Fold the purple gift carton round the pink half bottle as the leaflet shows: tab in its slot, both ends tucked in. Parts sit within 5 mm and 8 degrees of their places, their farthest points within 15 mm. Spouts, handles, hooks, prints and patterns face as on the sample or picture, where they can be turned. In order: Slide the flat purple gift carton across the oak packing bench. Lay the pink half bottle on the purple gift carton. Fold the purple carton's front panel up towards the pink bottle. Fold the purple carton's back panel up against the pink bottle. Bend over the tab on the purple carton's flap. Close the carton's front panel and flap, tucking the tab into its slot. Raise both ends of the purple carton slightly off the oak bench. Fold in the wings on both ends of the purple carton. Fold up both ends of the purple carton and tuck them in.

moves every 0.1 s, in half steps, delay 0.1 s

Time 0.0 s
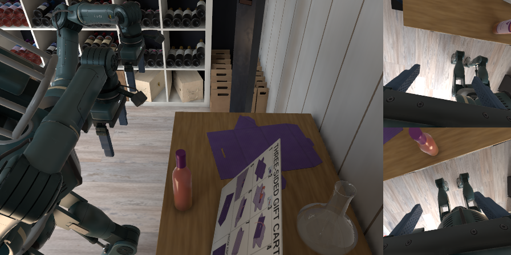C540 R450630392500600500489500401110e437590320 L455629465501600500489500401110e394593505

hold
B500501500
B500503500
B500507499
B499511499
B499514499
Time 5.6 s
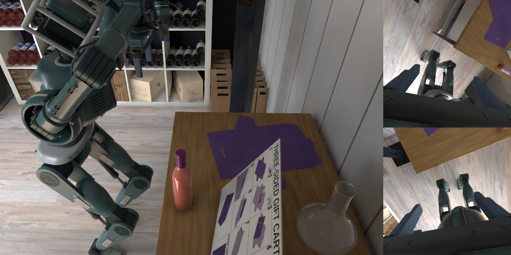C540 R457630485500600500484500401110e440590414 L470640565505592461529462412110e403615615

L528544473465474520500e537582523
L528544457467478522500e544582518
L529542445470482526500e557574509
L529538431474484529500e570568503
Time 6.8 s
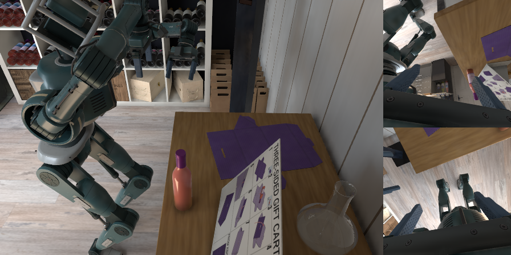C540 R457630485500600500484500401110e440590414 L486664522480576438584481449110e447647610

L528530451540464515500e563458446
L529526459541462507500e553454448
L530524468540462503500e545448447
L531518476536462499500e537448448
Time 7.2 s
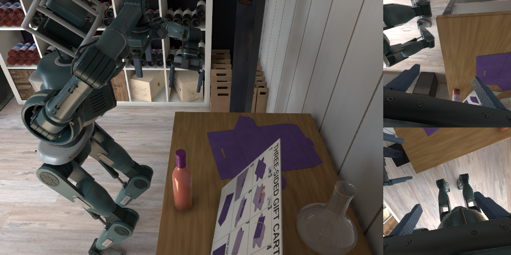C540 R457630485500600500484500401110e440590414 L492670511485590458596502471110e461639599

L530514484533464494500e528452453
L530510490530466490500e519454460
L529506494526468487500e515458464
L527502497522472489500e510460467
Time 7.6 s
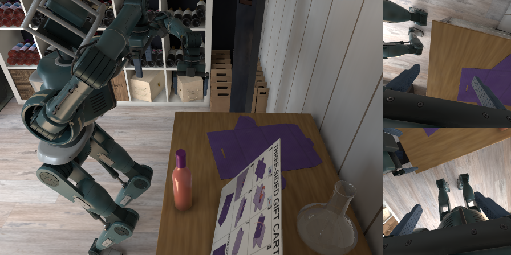C540 R457630485500600500484500401110e440590414 L499673508498598478600501498110e468628589

L522500499518476488500e506464472
L518500500513482490500e503472478
L514498502509486493500e502482484
L510498501507492495500e501488490
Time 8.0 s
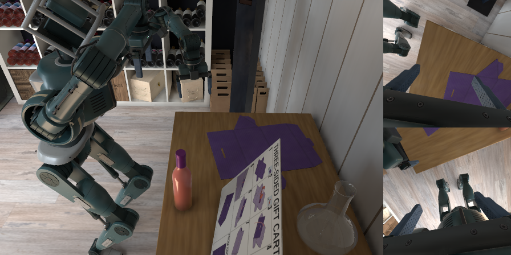C540 R457630485500600500484500401110e440590414 L503673508508599491599493514110e469621582

L504500501
hold
hold
R518516484498508498460 L504504497500500502460
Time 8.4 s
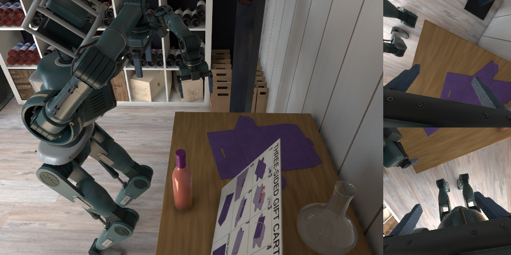C540 R457630485500600500484500401110e440590414 L504673508510599493598491516110e470619581

R539534467497518496460 L509510493500500502460
R555546451495526493460 L513514492502500502460
R561552445493530493460e504514470 L515514492502500502460
R564556442491532493460e504514472 L515514492502500502460
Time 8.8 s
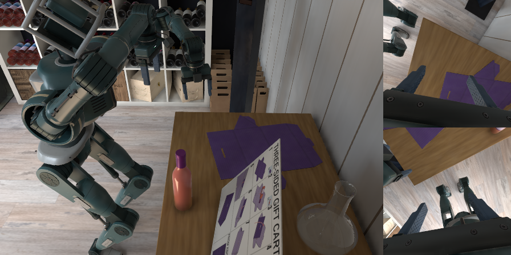C540 R467639476504600496468498405078e441593408 L507675506508599494598493516079e471620578

R566558440491532493460e505518474 L517516490502500502460
R566558438493532491460e507520477 L518520488504500502460
R568558438493534491460 L520520488504500502460
R566558438491534491460 L522520487504500502460
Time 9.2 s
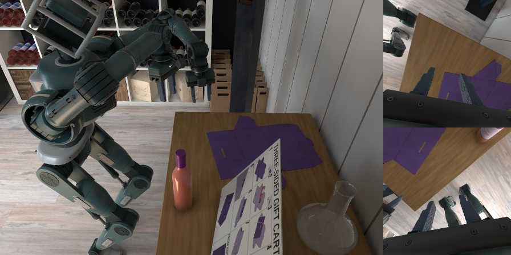C540 R480649465507599490449495414046e442596404 L510679504507600496599494516047e473621575

R566556440491532491460 L522522487504500502460
R566556440491532491467 L522524487504500502466
R566558440493532491500 L524522487502500502500
R566558440493532491500e518524498 L524522487502500502500
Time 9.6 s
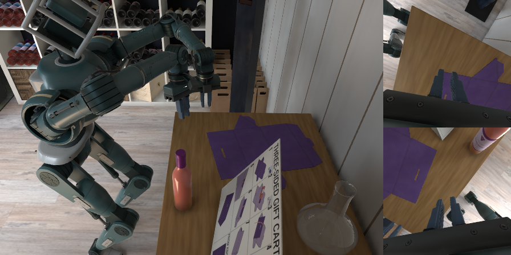C540 R494662452509598482429494430010e445601401 L515683502505600498599496516011e477623570

R566556440493532493500e520524505 L522522487504500502500
R564556440491534493500 L520520488504500502500
R564558440491534491500 L518518488502500502500
R564556440491532491500 L517516490502500502500
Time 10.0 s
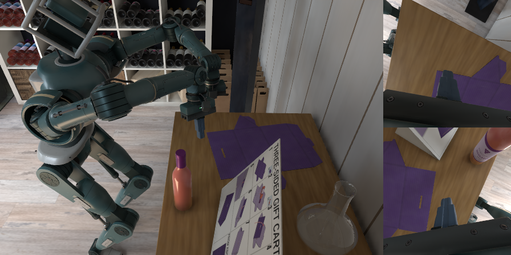C540 R508674439509596474414494450000e450607402 L519688499502600500599498516000e479626564

R566556440493532491500 L515516490502500502500
R564556444493530491500 L513514492502500502500
R557552447493528491500 L513512492502500502500
R550542454493526493500 L511512493
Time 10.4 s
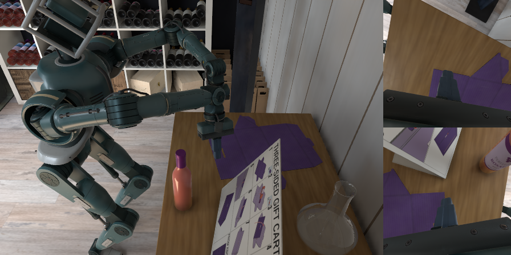C540 R521686427507594467404497471000e455616404 L522691497500600502599499515000e481628559

R539534463495520493500 L509510495
R523520481497510496500 L506506497
L502502498500500500500
hold
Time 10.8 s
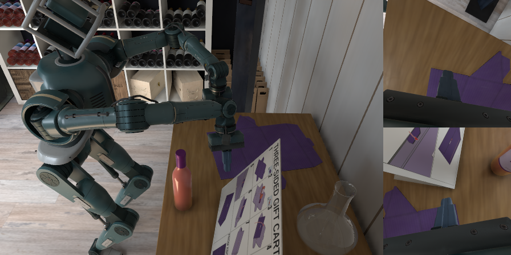C540 R528692420506593463401500483000e459623408 L524693496500600502599500516000e482630557

R500498500500500500500
hold
hold
R498522500 L502520500
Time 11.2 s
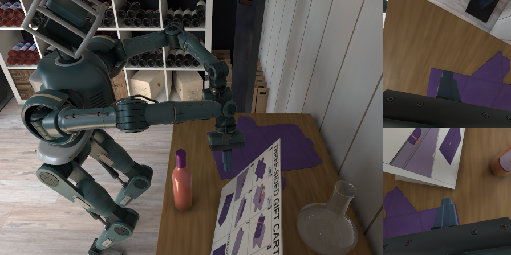C540 R528692420506593463401500483000e460623408 L524693496500600502599500516000e482630556

R499542496 L502540500
R501554494 L502552502
R501552496e507536493 L502550502
R498546498 L502544502
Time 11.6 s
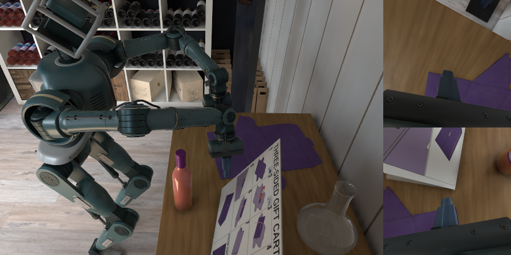C540 R528700419506593463401500483000e460627408 L524701496500600502599500516000e482633556

R501538496 L502538500
R500528498 L500530500
R500522500 L500522500
R500512500
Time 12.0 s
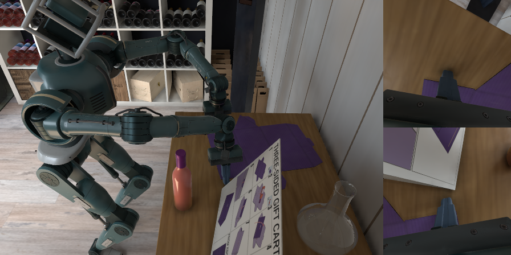C540 R528708419506593463401500483000e461632407 L525708497500600502599500516000e483637556

L500506500
hold
hold
R499508510502500502500 L502504488502498502500
R497504522502502502500 L503502480
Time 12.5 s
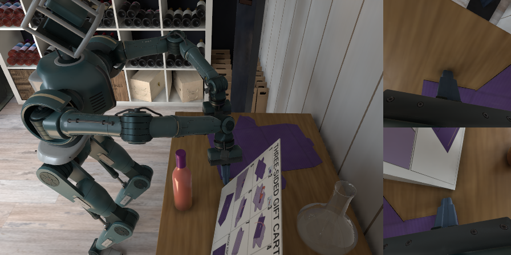C540 R528708419506593463401500484000e462633407 L525708496500600503599500516000e483638555

R496504528 L503502476
R497504524 L502502482
R498504516 L502502488
R496504512 L501502494
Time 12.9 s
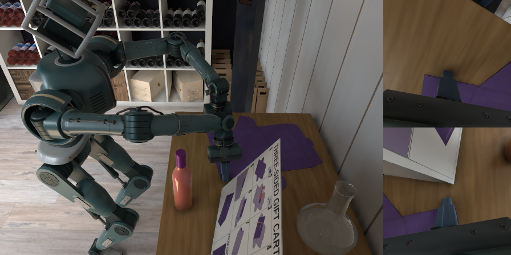C540 R527708422506592462401500485000e462633409 L525708493499600504599500517000e484638552

R490504515502500502500 L496500498498502500500
R479504520502502502500 L489498505498504500500
R464504528504504502500 L478498513498506500500
R449504536504506501500 L469498520498508500500
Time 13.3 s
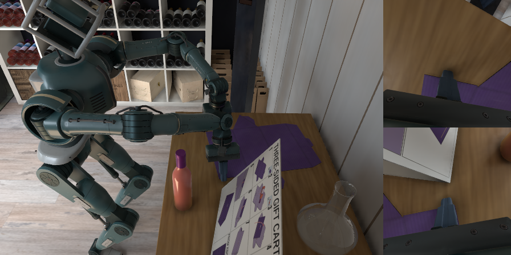C540 R525708423505592462401499486000e462632409 L524708495499600504599500515000e484638553

R436504542504510501500 L462496525498510502500e491484541
R425504547502512502500 L456496531498514502500
R419504552504514502500 L451498534496514499500
R414504555504514502500 L449498536496514499500
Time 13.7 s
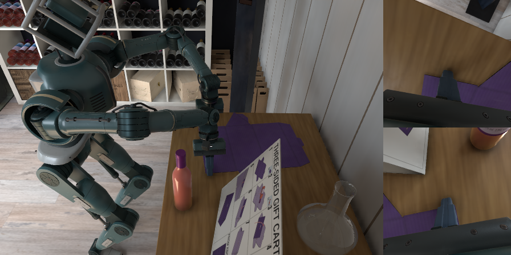C540 R512708430502592461400499494000e460628406 L516708501500600504600500507000e482635562

R412504557504514501500e496478503 L449496538498516502500
R412504557504514502500e497478510 L449498536498516502500
R416504556504514502500 L451498534498514502500
R422504555504512502500 L456498531498514502500
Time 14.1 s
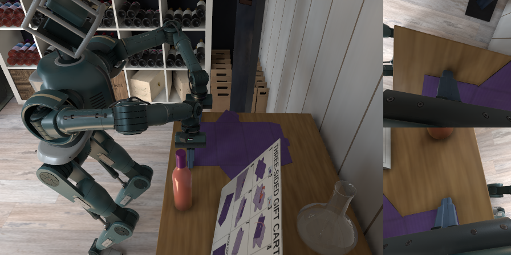C540 R493708441497592461400500506000e459622406 L504708511500600504600500496000e476633576

R431504550504510501500 L460498527498512500500
R442504543504510501500 L465498520496510499500
R457504533 L474498511496508501500
R473504523504504502500 L485498506
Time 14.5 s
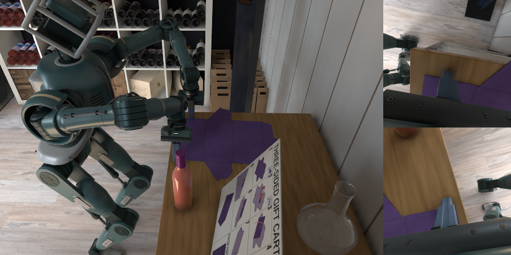C540 R482708447495592461401500512000e459621408 L498708517501600504599500489000e473633582

R485502510 L493498507
R490500499 L499496510
R495500493 L501496510
hold
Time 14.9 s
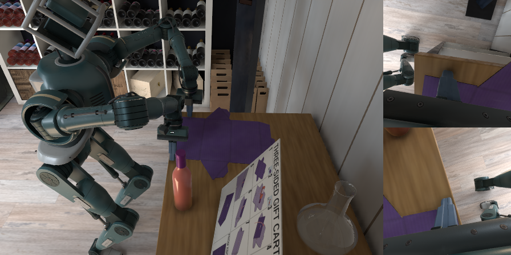C540 R479708448494592462401499513000e459621408 L497708519500600503599500488000e471634585

hold
hold
R508482485494500501540
R515464466486502500540
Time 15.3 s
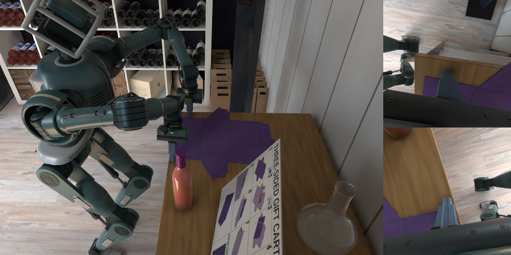C540 R479706447494592461401498513000e458620407 L497708519500600502599500488000e471634586

R523450450480502501540
R526442443475502503540
R528436439471502504540
R526432437469502504540
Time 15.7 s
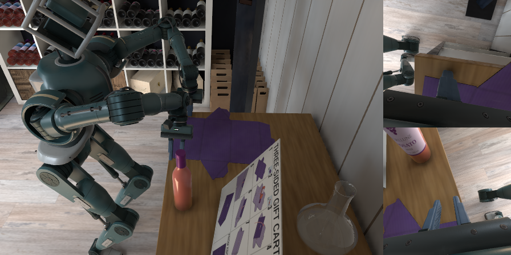C540 R484696437492585449401499514031e456616407 L497708519500600502599500488000e471634586

R528432437471500504540e489468511
R529432435471500504540
R528434439471502502540
R525440445473502503533
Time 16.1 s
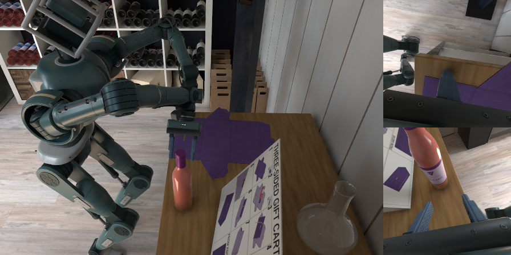C540 R490682423489572432401499515067e454609408 L497708519500600502599500488000e471633586

R520450454479500503500
R517462466484500502500
R509478481
R503494494496500499500
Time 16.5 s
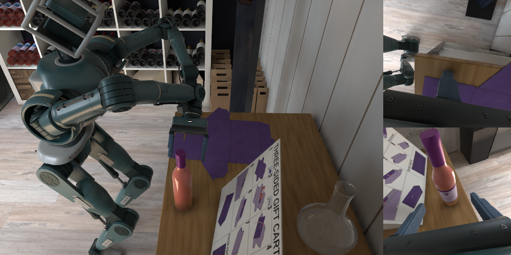C540 R494672415487562423401500516095e452606410 L497708519500600503599500488000e471633586

hold
hold
R494512481500498500500
R489526462500496500490
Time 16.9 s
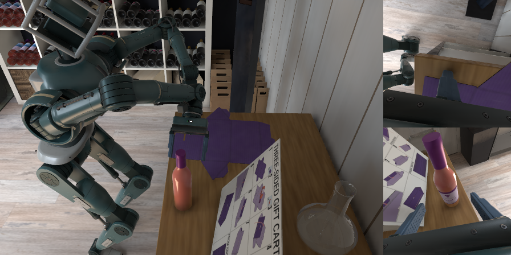C540 R494672414487562422401500516095e452606410 L497708519500600502599500488000e471633586

R487536448
R485540444500498500500
R489540446
R492536453
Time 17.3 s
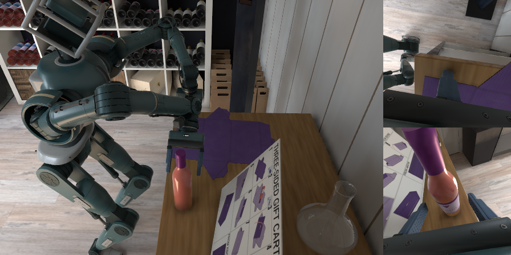C540 R491680403489562422401500514085e450608402 L497708519500600502599500488000e471633586

R495530461
R496522471e496504487
R496512483
R499504494
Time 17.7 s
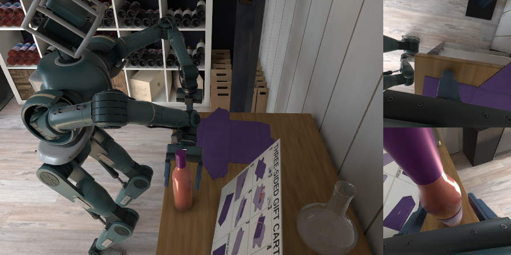C540 R490686396489562422401500514085e449610397 L497708519500600502599500488000e471633586

hold
R500500500500500500460
R500500500500500500460
R500500500500500500460
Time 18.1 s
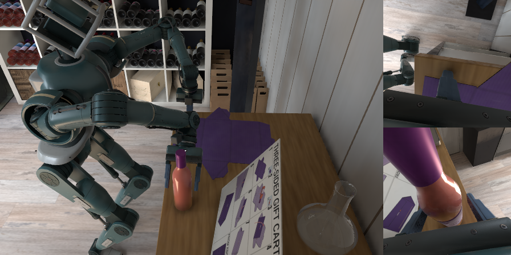C540 R490686395489562422401500514076e449610397 L497708519500600503599500488000e471633586

R500500500500500500460
R500500500500500500460
R498500502500500502490
R498500502500500502490
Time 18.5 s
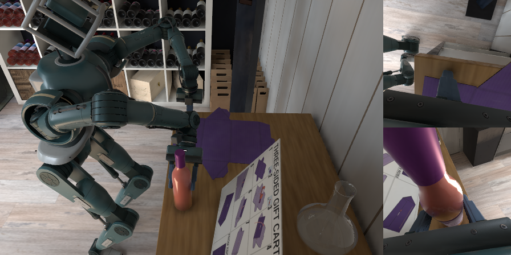C540 R490686395489562422401500514058e449610397 L497708519500600503599500488000e471633586

R500500500500500500490
R500496500
R500480500504500499500
R501462504508498497500
R508446519515498496500
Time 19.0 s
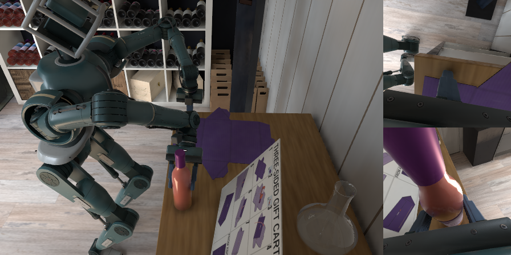C540 R490684395489563423401500514058e447608395 L497708519500600503599501488000e471633586

R515446540523498495500
R523466559529498492500
R529490574534496490500
R532506583535496492500
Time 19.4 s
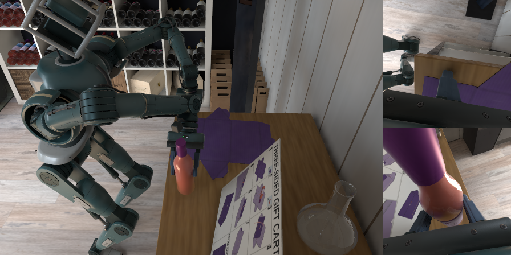C540 R493676403493575434401502512058e444605394 L497708519500600503599500488000e471633586

R533508585535496492500
R533510585536496490500e515512512
R531510585536496490500e513512510 L498500500
R531510587535496492500e515516510
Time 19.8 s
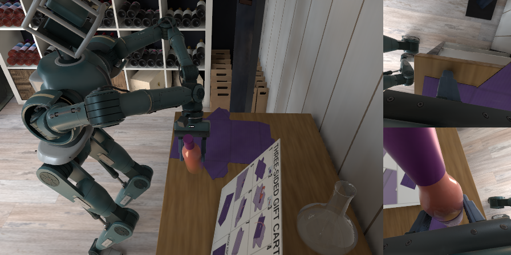C540 R499678420500590455401505510058e447608396 L497708519500600503599500488000e471634586

R533510587537496493500e517520508
R533508587537496491500e517522508
R533508585536496490500e515522508 L500500500
R531508587536496490500e517524510
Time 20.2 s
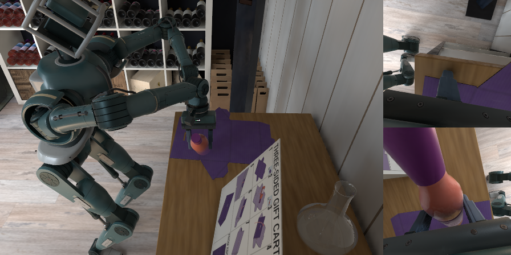C540 R506681438506598481401508509058e450612397 L497708519500600503599500488000e471633586

R533506587536496490500e517526508
R533504587537496491500e519530509
R531504587537496491500e519532510
R531504587537496491500e519534512
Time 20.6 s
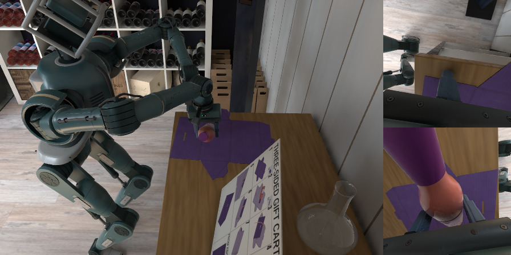C540 R513683456512599507401512509058e454618400 L497708519500600502599500488000e471633586

R531504585536496490500e518536514
R530504582537496491500e519540512
R526510578537496491500e517548508
R522520563537496491500e512550500
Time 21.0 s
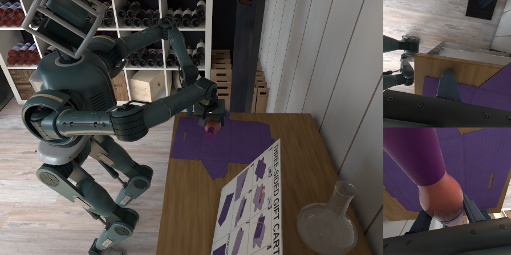C540 R521685476518591536402516510058e459629403 L497708519500600503599500488000e471633586

R518532549535496492500
R511536526529496492500
R503534510523498493500
R498520502
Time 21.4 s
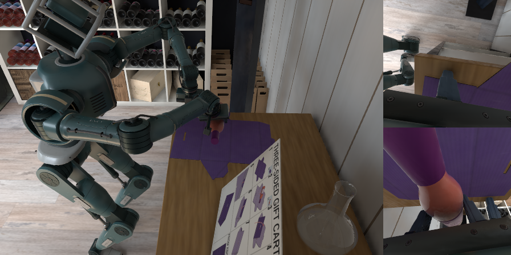C540 R524691485521581555402518511058e460638402 L497708519500600502599501488000e471634586

hold
R498496502502500500500
hold
R500498500
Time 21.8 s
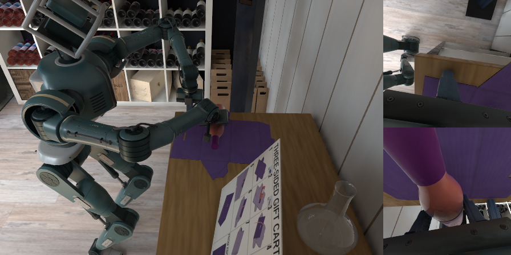C540 R524694485522578559403519512058e460641400 L497708519500600502599500488000e471634586

R502512502502498500500
R501528504504498502500
R501534504
R502528502502500502500
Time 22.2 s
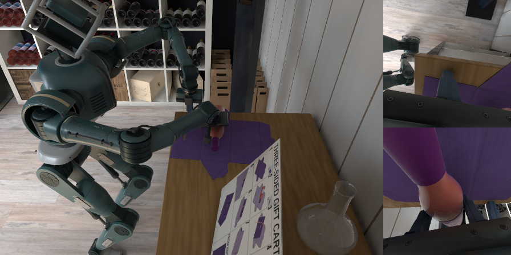C540 R524698486521577560402518511058e460644400 L497708519500600502599500488000e471634586

R502520500
R500516500502500500520
hold
hold
